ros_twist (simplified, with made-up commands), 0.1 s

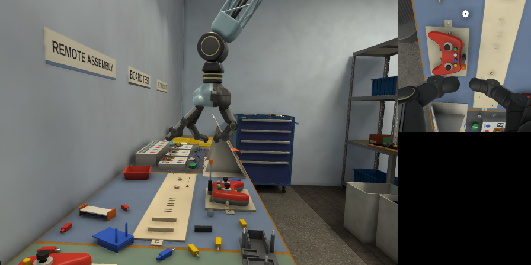R 531 -414 986, -1 -1 -100, 95 -30 0, 15, tips 0 -20 158, 30 125 157, 0 18 160, -30 124 157. Camera 775 347 1103, -26 -96 -11, -97 26 3

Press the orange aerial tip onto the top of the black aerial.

twist: {linear: {x: -0.007, y: -0.002, z: 0.017}, angular: {x: 0.00, y: 0.00, z: 0.00}}
gripper: {position: 0.015}
thumb: {thumb_x: 0.000, thumb_y: 0.000, thumb_z: 0.000}
index: {index_x: 0.000, index_y: 0.000, index_z: 0.000}
middle: {middle_x: 0.000, middle_y: 0.000, middle_z: 0.000}
ring: {ring_x: 0.000, ring_y: 0.000, ring_z: 0.000}
